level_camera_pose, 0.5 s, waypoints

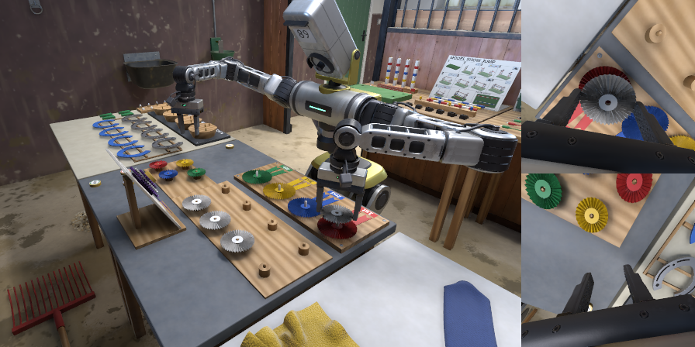R -271 416 1175, 0 100 0, -97 0 23, 48. L 198 464 699, -1 100 -1, -92 -1 40, 83. Base. Camera 537, 0 45 89, 100 0 0
R432604544500600500403500523048 L550616425499600499408499540083 B500500500

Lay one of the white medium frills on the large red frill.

L551618426500600500408500539081
